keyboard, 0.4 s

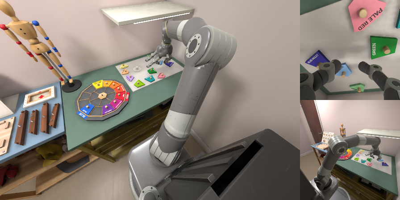R 99 468 763, -5 94 34, -98 3 -21, 34, tips 0 -30 176, 30 125 157, 0 27 178, -30 122 159. Base. Camera 555, 0 79 61, 100 0 0

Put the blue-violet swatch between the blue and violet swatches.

> d59 f3 w66
